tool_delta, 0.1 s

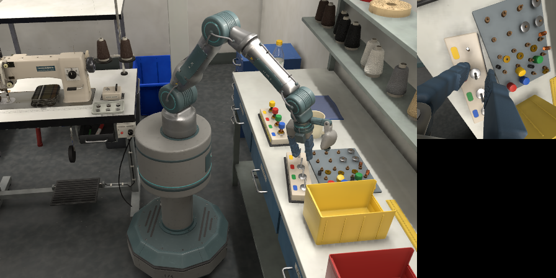R 362 935 1270, 24 97 8, 82 -16 -56, 34. Camera 1025, 0 56 83, 100 0 0

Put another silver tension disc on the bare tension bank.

R518509494500502501500
